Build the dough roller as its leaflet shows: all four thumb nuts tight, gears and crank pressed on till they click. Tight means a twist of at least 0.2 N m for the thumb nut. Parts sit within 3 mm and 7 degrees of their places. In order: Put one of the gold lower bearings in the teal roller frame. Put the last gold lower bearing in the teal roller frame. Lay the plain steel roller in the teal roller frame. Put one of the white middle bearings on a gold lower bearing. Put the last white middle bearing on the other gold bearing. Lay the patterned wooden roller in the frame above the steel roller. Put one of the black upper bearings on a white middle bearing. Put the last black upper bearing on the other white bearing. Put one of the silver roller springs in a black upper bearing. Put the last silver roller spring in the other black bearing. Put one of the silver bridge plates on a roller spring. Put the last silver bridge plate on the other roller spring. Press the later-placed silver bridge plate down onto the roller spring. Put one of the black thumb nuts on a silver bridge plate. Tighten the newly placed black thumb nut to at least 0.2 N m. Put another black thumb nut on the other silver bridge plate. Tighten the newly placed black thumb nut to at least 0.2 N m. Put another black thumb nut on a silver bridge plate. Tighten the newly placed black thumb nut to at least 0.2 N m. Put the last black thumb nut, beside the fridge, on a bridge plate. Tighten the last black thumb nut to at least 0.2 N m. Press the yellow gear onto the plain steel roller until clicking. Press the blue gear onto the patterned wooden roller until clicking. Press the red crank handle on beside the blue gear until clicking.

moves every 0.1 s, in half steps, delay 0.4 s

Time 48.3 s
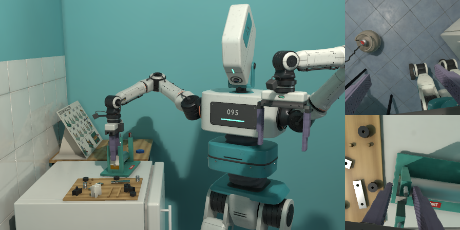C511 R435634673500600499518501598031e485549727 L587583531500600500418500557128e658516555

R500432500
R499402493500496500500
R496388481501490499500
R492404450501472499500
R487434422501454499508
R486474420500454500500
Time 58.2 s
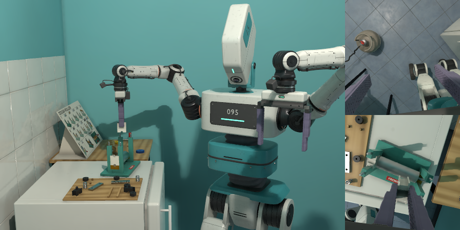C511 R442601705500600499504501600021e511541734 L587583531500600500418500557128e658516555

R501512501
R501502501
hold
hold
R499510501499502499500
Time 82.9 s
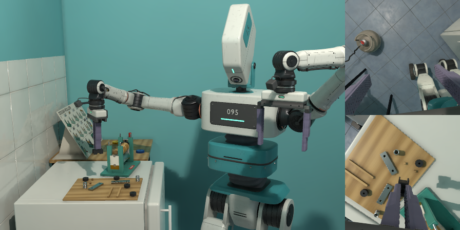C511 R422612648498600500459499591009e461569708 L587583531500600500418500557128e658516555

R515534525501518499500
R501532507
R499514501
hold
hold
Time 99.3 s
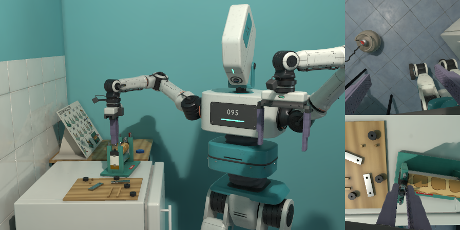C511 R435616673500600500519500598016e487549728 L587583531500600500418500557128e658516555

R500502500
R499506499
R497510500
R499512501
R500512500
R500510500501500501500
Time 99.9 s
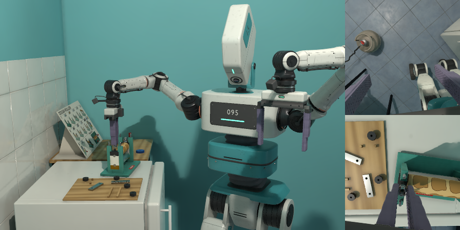C511 R435617673500600499519501598016e487549728 L587583531500600500418500557128e658516555

R500512500
R500512500
R500508500
hold
hold
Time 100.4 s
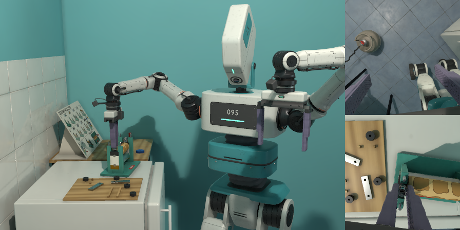C511 R435620673499600500519500598016e486549728 L587583531500600500418500557128e658516555

R500500500500500500515
R500500500500500500510
hold
hold
hold
hold
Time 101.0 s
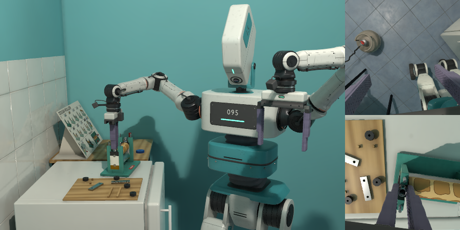C511 R435621673500600500519500598029e486549728 L587583531500600500418500557128e658516555

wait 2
R496472496500496500500
R493446487500488500512
R486446458500462500500
R476464430500436500500e428540460
R467508414501424499500
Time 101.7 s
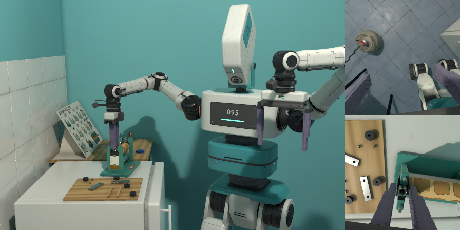C511 R435620673500600500518500598026e486549727 L587583531500600500418500557128e658516555

R465546412500422500500
R473554427500434500500
R482540448499454501500
R491520473499476501500
R496506493
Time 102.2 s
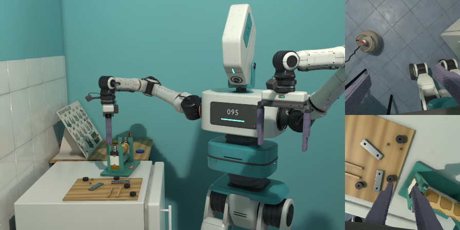C511 R429614657500600500469500595038e469559716 L587583531500600500418500557128e658516555

hold
R500500500500500500500
hold
R500500500
R500504497500498500500
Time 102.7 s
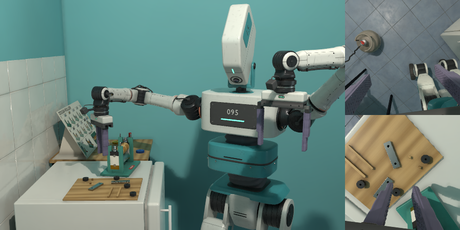C511 R425621647500600500442500582038e464565711 L587583531500600500418500557128e658516555

R492522480500482500500
R483544455500462500500
R474564434500442500500
R472576425500432500500
R479572445501450501500
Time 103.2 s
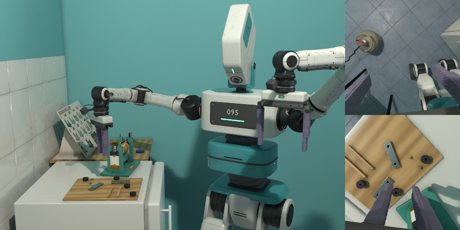C511 R425621647500600500440500580038e463566710 L587583531500600500418500557128e658516555

R488560470500472503500
R495536488
hold
R500502500
R500500500500500500500
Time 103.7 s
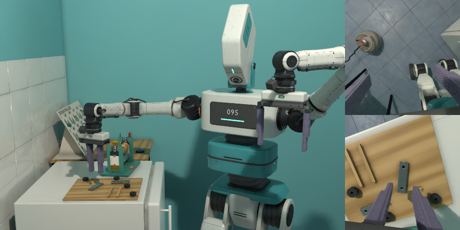C511 R420638632501600500411500546038e455580697 L587583531500600500418500557128e658516555

hold
hold
R501518501500502500500
R501538501
R501544501500502500500
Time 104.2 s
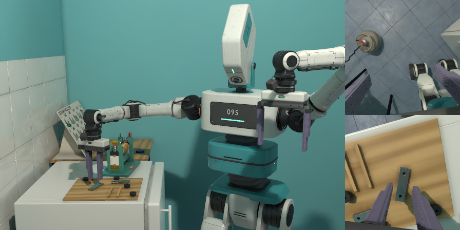C511 R419643630500600500409500541038e455581696 L587583531500600500418500557128e658516555

R500538500
R500524500
hold
hold
R500498500500500500462
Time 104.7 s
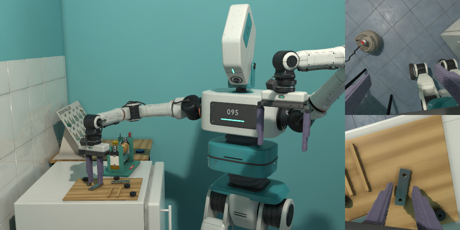C511 R419650631500600500409500542038e455583696 L587583531500600500418500557128e658516555

hold
hold
hold
hold
hold
hold
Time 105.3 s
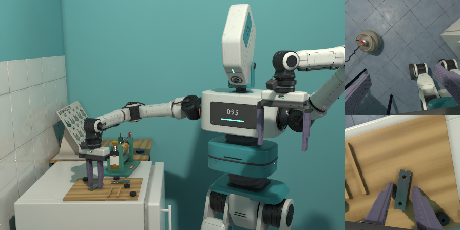C511 R419652631500600500409500542023e455583696 L587583531500600500418500557128e658516555

hold
R500470500
R500434500
R500400500
R501380501
R501372504500502500500
R502378511500504500500
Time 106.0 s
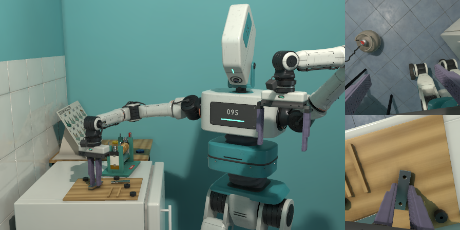C511 R419645630500600500409500542021e455581696 L587583531500600500418500557128e658516555

R505416520500508500500
R509456527501512499500
R510472532501514499500e508476526
R509472530500514500500e510472532
R509472530500514500500e512476530
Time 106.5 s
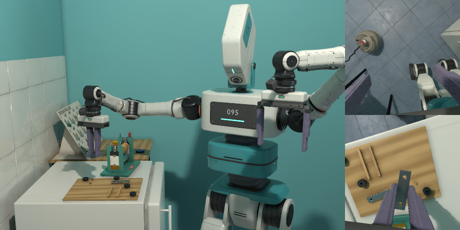C511 R420614633499600499411500545021e454578693 L587583531500600500418500557128e658516555

R511476539500518500500e518478535
R523484574500534500500e537472569
R533492609500550497500e563474597
R536496625499556499500e582476604
R538500626499556499500e598458597
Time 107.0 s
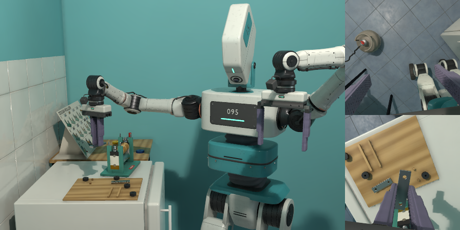C511 R422607642499600500418499558021e457572701 L587583531500600500418500557128e658515555

R538504623500556497500e616432587
R536500625501556499500e625410564
R535494623500556500500e620428547
R536496625500556500500
R536500625501554499500
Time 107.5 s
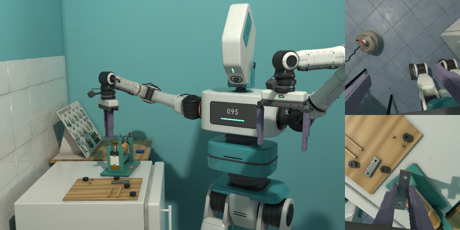C511 R432607675500600499458501591021e482560728 L587583531500600500418500557128e658516555

R532504614501550499500e576510523
R522518580503536500500e548520516
R512530546503520500500
R505522517501508499500
R501510504
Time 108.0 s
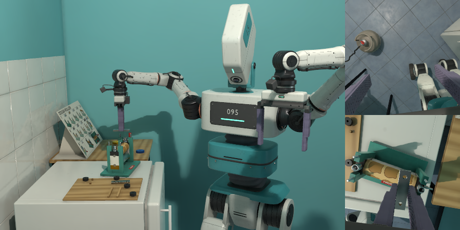C511 R441607709500600498509502600021e510551738 L587583531500600500418500557128e658516555

hold
hold
hold
R500502500
R500506500
